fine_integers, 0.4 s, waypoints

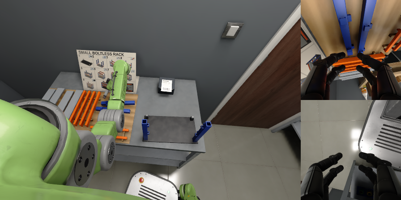R 158 -220 517, -1 -21 -98, -31 93 -19, 40, tips 18 -28 147, 18 28 147, -18 28 147, -18 -28 147. L 497 468 929, -26 44 -86, -96 -23 18, 28, tips 18 22 147, 18 -22 147, -18 -22 147, -18 22 147. Base. Head 20 55. Camera 101 26 1625, 54 20 -82, 34 -94 0
15789,-21984,51665,4858,-30440,3152,3965,1842,-2787,14667,1842,2778,14691,-1842,2778,14691,-1842,-2778,14691,49722,46800,92913,-22113,18297,7473,2779,1843,2228,14664,1842,-2150,14676,-1842,-2163,14680,-1842,2198,14657,0,0,0,3479,9582

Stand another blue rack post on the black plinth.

15780,-22007,51658,4858,-30436,3138,4041,1842,-2816,14724,1842,2811,14698,-1842,2811,14698,-1842,-2811,14698,48407,50804,90364,-23139,16254,7748,2833,1843,2159,14648,1842,-2180,14684,-1842,-2190,14688,-1842,2224,14680,2,-19,-1,3475,9581
